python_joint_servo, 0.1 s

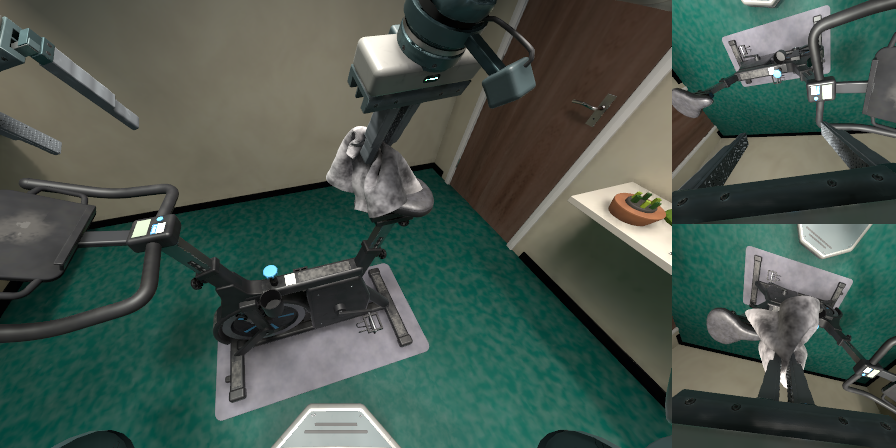R joints 118 31 -77 127 101 -90 75, 479 -58 1307, 39 17 -91, -40 92 0, 10. L joints 99 71 -54 120 -81 104 -116, 508 398 1325, 45 -12 -88, -18 96 -22, 128. Torso joints 786. Base. Head 0 47. Camera 135 2 1511, 68 0 -73, 0 -100 0
right.servo_j([2.060, 0.546, -1.351, 2.208, 1.763, -1.572, 1.310])
right.gripper.move(0.010)
left.servo_j([1.729, 1.248, -0.938, 2.090, -1.407, 1.819, -2.030])
left.gripper.move(0.128)
torso.move(0.786)
base.move(0.000, 0.000, 0.000)
head.move(0.000, 0.820)

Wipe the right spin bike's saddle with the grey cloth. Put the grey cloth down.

right.servo_j([1.992, 0.615, -1.401, 2.209, 1.663, -1.562, 1.274])
right.gripper.move(0.006)
left.servo_j([1.729, 1.244, -0.939, 2.089, -1.408, 1.820, -2.028])
